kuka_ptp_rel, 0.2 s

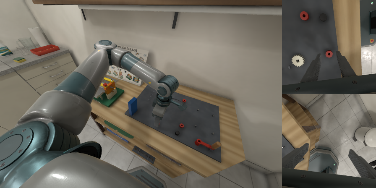R joints 72 80 -49 127 -78 110 -88, 405 -446 184, 0 0 -100, -69 -72 0, 128. L joints 96 29 -101 132 -91 81 12, 423 88 52, 0 0 -100, -100 0 0, 47. Torso joints 617. Base. Head 29 44. Camera 126 38 546, 63 35 -70, 49 -87 0

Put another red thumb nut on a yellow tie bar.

R: PTP_REL {A1 0.20, A2 -0.05, A3 0.10, A4 -0.08, A5 0.19, A6 0.23, A7 0.04}
L: PTP_REL {A1 -0.62, A2 -0.22, A3 -1.70, A4 -0.20, A5 -1.73, A6 -1.16, A7 0.20}
SET_torso({t1 -1.7})
